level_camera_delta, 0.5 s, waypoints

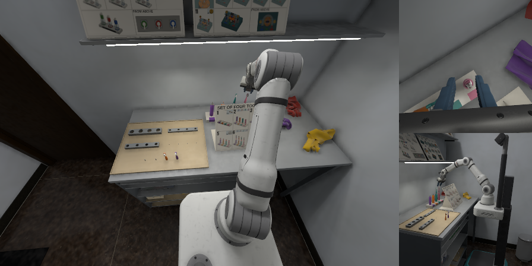R 328 514 788, 21 85 47, 92 0 -40, 32. Base. Camera 759, 0 77 63, 100 0 0

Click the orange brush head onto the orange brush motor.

R410484474500500500500
